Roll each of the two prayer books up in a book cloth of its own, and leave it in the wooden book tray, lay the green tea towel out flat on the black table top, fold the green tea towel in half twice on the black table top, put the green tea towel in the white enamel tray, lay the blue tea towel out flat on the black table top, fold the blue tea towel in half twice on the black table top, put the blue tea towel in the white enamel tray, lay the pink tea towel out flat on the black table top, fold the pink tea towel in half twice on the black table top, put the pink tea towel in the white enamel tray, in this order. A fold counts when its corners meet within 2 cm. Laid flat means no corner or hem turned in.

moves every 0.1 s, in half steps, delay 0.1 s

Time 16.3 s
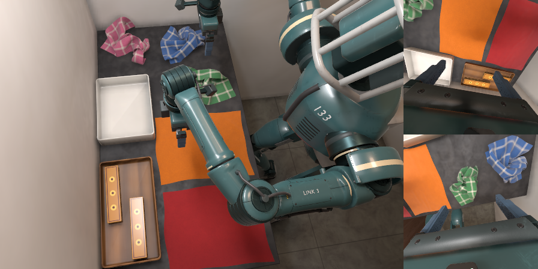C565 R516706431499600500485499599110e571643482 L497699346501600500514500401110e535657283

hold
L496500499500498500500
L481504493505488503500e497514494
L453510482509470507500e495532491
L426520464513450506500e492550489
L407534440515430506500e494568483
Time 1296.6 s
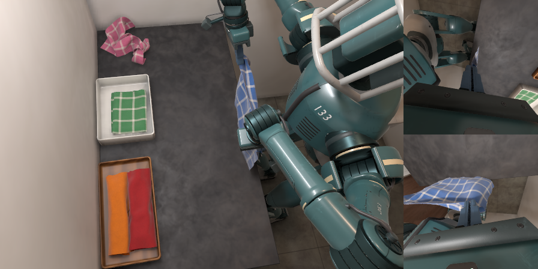C565 R543697403521593469486535593002e560669485 L554697330524596514404525491002e571624256

hold
hold
hold
hold
hold
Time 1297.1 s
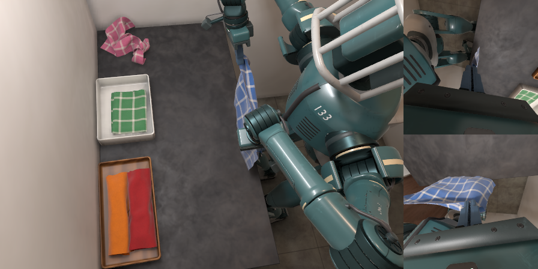C565 R543697403521593469486535593002e560669485 L554697330524596514404525491002e571624256

hold
hold
hold
hold
hold
R502504500 L504504501500500498500
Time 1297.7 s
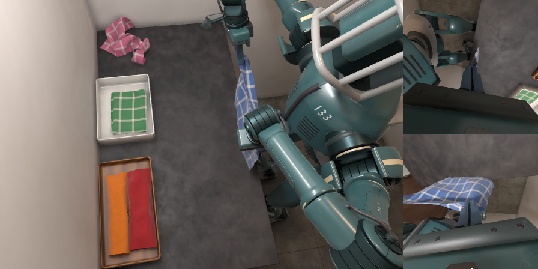C565 R543697403521593469486535593002e560669485 L554697330524596514404525491002e571624256

R506506501 L508510503
R508508501502502498500 L512514502501500496500
R510510501502504498500 L514516502501500496500
R510512501 L514518502501500496500
R508512503500502498500 L514518502
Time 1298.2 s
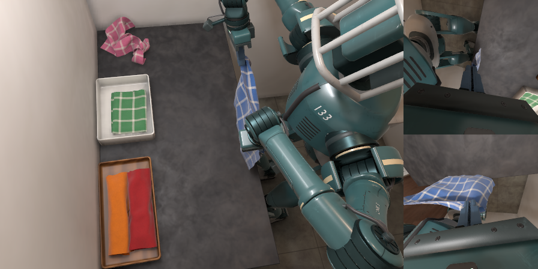C565 R545700403522593469487534593002e561670486 L557701331527595515404528491002e570625257

R506512503500502498500 L512518500500500498500
R504514501502502500500 L506520501
R500516500 L500520500500500498500
R496516499 L496520499
R490518499 L490520499
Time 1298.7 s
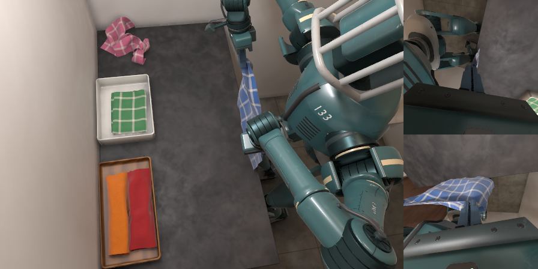C565 R545704403522593469489534594002e562671486 L558706331528595515405530491002e567627257

R486520498 L486520498
R481522496500500502500 L481520496
R477522497 L479522497
R477522497503500504500 L479522497
R477524497 L479522497
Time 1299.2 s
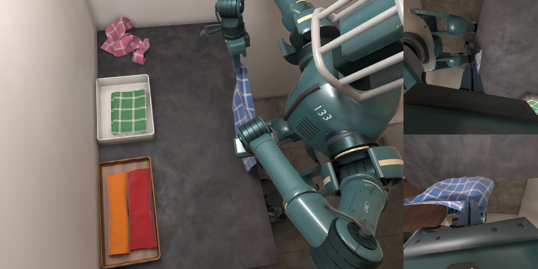C565 R541709402521593470488533594002e560672485 L554711330528595515405530491002e563629258

R477526497502502502500 L477524497
R475526497 L477524497
R475526497502500502500 L475526497
R473526496503500504500 L473526496
R471528496 L471526496
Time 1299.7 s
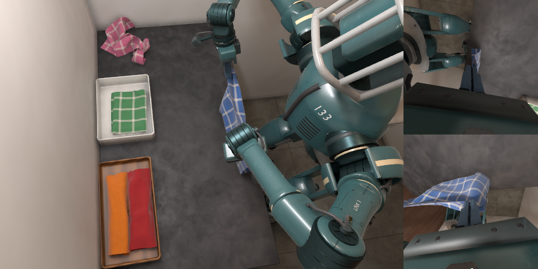C565 R534716401520594472488531594002e556673483 L547718330528595515405530491002e559633259

R469528496503500504500 L471528496
R467528496503500504500 L469528496500500498500
R467530494503500504500e480500489 L467528494
R467530494e480500489 L467530494
R467530496503500504500 L467530494
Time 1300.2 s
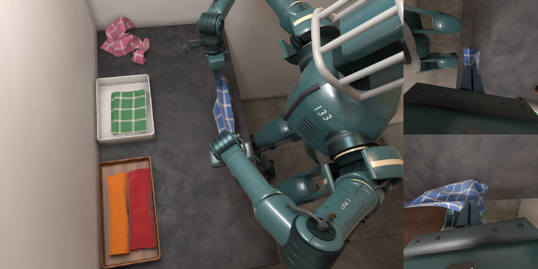C565 R525724400517595473487529595002e551674480 L538727328529595515405531491002e553638261

R465530497505500503500 L465530495
R465530495505500503500 L465528495498500498500
R465530495503502504500 L467528494
R467530496503502504500 L469528496
R469528496503500504500 L469528496
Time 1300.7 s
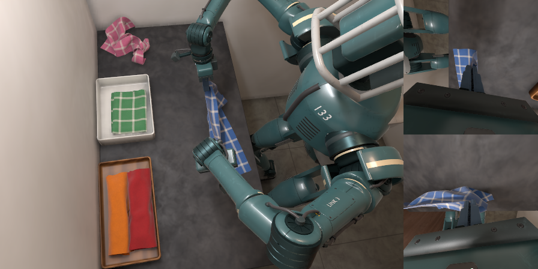C565 R516732399514596476487526596002e545676476 L530734327530594514406531491002e548645264

R469528496505500503500 L467528496
R469530494505500503500 L469528496
R467530494503500504500 L469528496
R467528496503500504500 L469528494
R469530496505500505500 L469528494
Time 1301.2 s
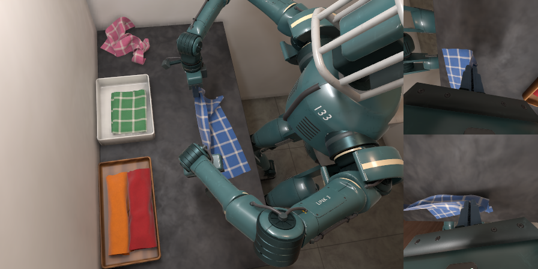C565 R506741397511597479486522596002e539679472 L520742325530594514405531491002e543651267

R467530496505500505500 L469528494498500500500
R467530494505500503500e479500481 L467528496
R467530496505500503500e479502479 L469528496
R467530496507500505500 L469528494
R469528496507500505500 L469526494
